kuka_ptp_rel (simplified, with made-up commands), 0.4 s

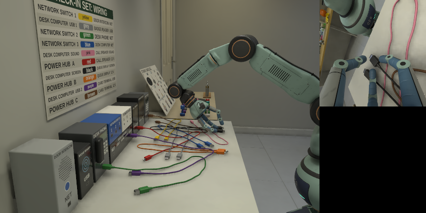R joints 19 37 80 -6 99 -11, 351 -163 27, -74 10 -66, 66 -8 -75, 35, tips 0 -25 147, 22 13 147, -22 13 147. Torso joints 115. Base. Camera 393 1000 381, 18 -96 -22, -98 -19 -1

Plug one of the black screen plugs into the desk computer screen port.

PTP_REL {A1 0.14, A2 -0.06, A3 1.47, A4 0.04, A5 -1.35, A6 0.12}
GRIP(22.9)
SET_thumb({thumb_x 0.0, thumb_y 6.0, thumb_z 0.0})
SET_index({index_x -3.8, index_y -2.7, index_z -0.7})
SET_middle({middle_x 5.4, middle_y -3.3, middle_z -0.4})
